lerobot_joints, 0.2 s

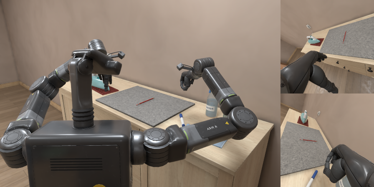R joints 110 74 -67 93 90 -70 16, 559 -402 191, 21 18 -96, 97 11 23, 0, tips 17 39 106, 19 51 108, 6 43 74, -10 40 66, -21 39 60. L joints 116 9 -58 90 66 -116 69, 504 -9 237, 0 0 -100, -100 0 0, 96, tips 15 12 123, 21 -106 124, 4 -106 125, -13 -107 122, -28 -104 102. Torso joints 162. Camera -501 -185 566, 94 1 -35, 1 -100 -2
{"right_j1.pos": 110.4, "right_j2.pos": 74.2, "right_j3.pos": -67.2, "right_j4.pos": 93.2, "right_j5.pos": 90.3, "right_j6.pos": -70.4, "right_j7.pos": 16.1, "right_grip.pos": 0, "right_thumb_x.pos": 17.4, "right_thumb_y.pos": 39.2, "right_thumb_z.pos": 106.2, "right_index_x.pos": 19.3, "right_index_y.pos": 51.4, "right_index_z.pos": 107.9, "right_middle_x.pos": 6.4, "right_middle_y.pos": 43.2, "right_middle_z.pos": 74.2, "right_ring_x.pos": -9.9, "right_ring_y.pos": 40.4, "right_ring_z.pos": 66.1, "right_little_x.pos": -21.0, "right_little_y.pos": 39.0, "right_little_z.pos": 59.7, "left_j1.pos": 116.0, "left_j2.pos": 9.3, "left_j3.pos": -58.3, "left_j4.pos": 90.0, "left_j5.pos": 65.5, "left_j6.pos": -115.7, "left_j7.pos": 68.8, "left_grip.pos": 100, "left_thumb_x.pos": 15.1, "left_thumb_y.pos": 12.0, "left_thumb_z.pos": 123.1, "left_index_x.pos": 21.1, "left_index_y.pos": -105.7, "left_index_z.pos": 124.2, "left_middle_x.pos": 4.0, "left_middle_y.pos": -106.2, "left_middle_z.pos": 125.3, "left_ring_x.pos": -12.5, "left_ring_y.pos": -106.9, "left_ring_z.pos": 121.5, "left_little_x.pos": -28.1, "left_little_y.pos": -104.4, "left_little_z.pos": 102.2, "t1.pos": 162.1}

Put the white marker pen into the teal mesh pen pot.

{"right_j1.pos": 108.9, "right_j2.pos": 75.2, "right_j3.pos": -66.7, "right_j4.pos": 93.5, "right_j5.pos": 93.0, "right_j6.pos": -68.6, "right_j7.pos": 8.8, "right_grip.pos": 8, "right_thumb_x.pos": 17.3, "right_thumb_y.pos": 28.5, "right_thumb_z.pos": 105.9, "right_index_x.pos": 17.7, "right_index_y.pos": 65.7, "right_index_z.pos": 108.0, "right_middle_x.pos": 6.3, "right_middle_y.pos": 43.6, "right_middle_z.pos": 73.9, "right_ring_x.pos": -9.9, "right_ring_y.pos": 40.1, "right_ring_z.pos": 66.2, "right_little_x.pos": -20.7, "right_little_y.pos": 39.1, "right_little_z.pos": 59.8, "left_j1.pos": 116.0, "left_j2.pos": 9.3, "left_j3.pos": -58.3, "left_j4.pos": 90.0, "left_j5.pos": 65.5, "left_j6.pos": -115.7, "left_j7.pos": 68.8, "left_grip.pos": 100, "left_thumb_x.pos": 15.1, "left_thumb_y.pos": 12.0, "left_thumb_z.pos": 123.1, "left_index_x.pos": 21.1, "left_index_y.pos": -105.7, "left_index_z.pos": 124.2, "left_middle_x.pos": 4.0, "left_middle_y.pos": -106.2, "left_middle_z.pos": 125.3, "left_ring_x.pos": -12.5, "left_ring_y.pos": -106.9, "left_ring_z.pos": 121.5, "left_little_x.pos": -28.1, "left_little_y.pos": -104.4, "left_little_z.pos": 102.2, "t1.pos": 162.1}
